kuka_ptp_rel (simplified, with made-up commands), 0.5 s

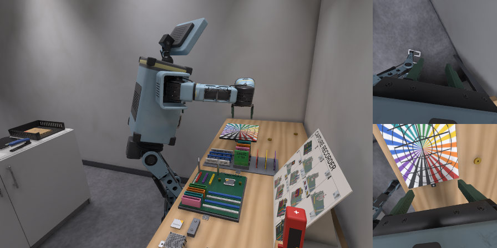R joints 100 27 -86 89 -97 91 13, 518 -120 160, 0 0 -100, 75 -66 0, 110. L joints 51 101 -66 130 76 -60 -52, 258 456 78, 0 -1 -100, 100 6 0, 54. Torso joints 471. Base. Camera -256 -1253 602, 30 89 -34, 94 -34 -6

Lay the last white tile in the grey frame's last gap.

END
